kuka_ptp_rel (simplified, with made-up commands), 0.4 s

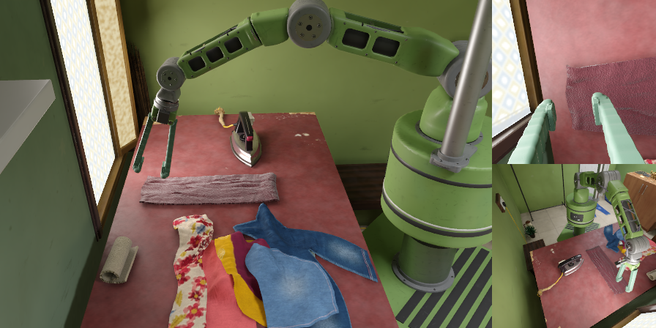R joints -37 68 50 2 45 81, 745 521 869, 22 20 -96, -68 -68 -29, 60. Torso joints 20. Camera -276 1202 1638, 57 -62 -54, -74 -67 -1

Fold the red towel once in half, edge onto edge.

PTP_REL {A1 0.68, A2 -11.37, A3 19.51, A4 0.02, A5 -5.30, A6 -0.93}
GRIP(37.4)
